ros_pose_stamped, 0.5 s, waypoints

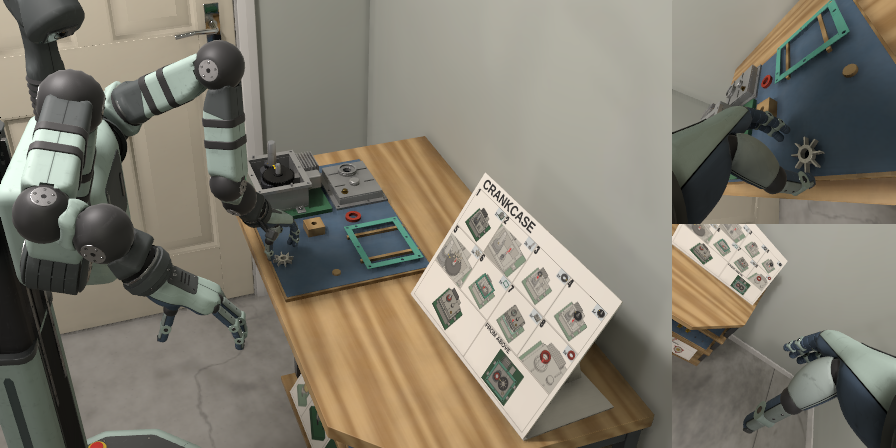R 316 -465 405, 0 0 -100, 100 0 0, 81, tips 13 -10 103, 18 89 104, 3 90 105, -11 90 102. L 413 184 44, 1 -1 -100, -69 -72 0, 54, tips 13 -6 105, 20 -74 106, 5 -73 105, -8 -34 55. Base. Camera 442 -1319 1190, 5 81 -58, 100 -6 0
right_pose: {position: {x: 0.3157, y: -0.4654, z: 0.4048}, orientation: {x: -0.707, y: -0.707, z: 0.000, w: 0.001}}
right_gripper: {position: 0.0806}
right_thumb: {thumb_x: 0.0125, thumb_y: -0.0103, thumb_z: 0.1033}
right_index: {index_x: 0.0178, index_y: 0.0890, index_z: 0.1043}
right_middle: {middle_x: 0.0033, middle_y: 0.0896, middle_z: 0.1053}
right_ring: {ring_x: -0.0106, ring_y: 0.0899, ring_z: 0.1022}
left_pose: {position: {x: 0.4130, y: 0.1839, z: 0.0443}, orientation: {x: 0.928, y: -0.372, z: 0.005, w: 0.001}}
left_gripper: {position: 0.0544}
left_thumb: {thumb_x: 0.0127, thumb_y: -0.0062, thumb_z: 0.1046}
left_index: {index_x: 0.0195, index_y: -0.0737, index_z: 0.1057}
left_middle: {middle_x: 0.0052, middle_y: -0.0727, middle_z: 0.1055}
left_ring: {ring_x: -0.0085, ring_y: -0.0338, ring_z: 0.0555}
base: {forward: 0.0000, left: 0.0000, turn_left: 0.000}

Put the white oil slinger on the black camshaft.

right_pose: {position: {x: 0.3162, y: -0.4653, z: 0.4046}, orientation: {x: -0.707, y: -0.707, z: 0.000, w: 0.001}}
left_pose: {position: {x: 0.4138, y: 0.1833, z: 0.0250}, orientation: {x: 0.929, y: -0.371, z: 0.003, w: -0.001}}
left_gripper: {position: 0.0384}
left_thumb: {thumb_x: 0.0128, thumb_y: -0.0144, thumb_z: 0.1046}
left_index: {index_x: 0.0195, index_y: -0.0677, index_z: 0.1057}
left_middle: {middle_x: 0.0052, middle_y: -0.0620, middle_z: 0.1055}
left_ring: {ring_x: -0.0085, ring_y: -0.0340, ring_z: 0.0557}
